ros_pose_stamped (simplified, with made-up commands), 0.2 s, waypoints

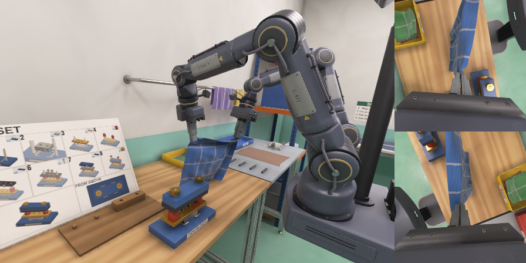R 414 33 227, 8 25 -96, 95 -31 0, 1. L 485 252 231, -7 -24 -97, -96 29 -1, 2. Base. Camera 45 832 406, 58 -79 -20, -79 -60 9
right_pose: {position: {x: 0.4145, y: 0.0330, z: 0.2272}, orientation: {x: -0.801, y: -0.584, z: -0.107, w: 0.080}}
right_gripper: {position: 0.0014}
left_pose: {position: {x: 0.4847, y: 0.2517, z: 0.2306}, orientation: {x: 0.591, y: -0.797, z: 0.078, w: 0.101}}
left_gripper: {position: 0.0021}
base: {forward: 0.0000, left: 0.0000, turn_left: 0.000}

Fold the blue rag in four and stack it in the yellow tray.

right_pose: {position: {x: 0.4143, y: 0.0087, z: 0.2525}, orientation: {x: -0.779, y: -0.611, z: -0.108, w: 0.084}}
right_gripper: {position: 0.0000}
left_pose: {position: {x: 0.4659, y: 0.2294, z: 0.2588}, orientation: {x: 0.621, y: -0.772, z: 0.087, w: 0.106}}
left_gripper: {position: 0.0000}
base: {forward: 0.0000, left: -0.0001, turn_left: 0.000}
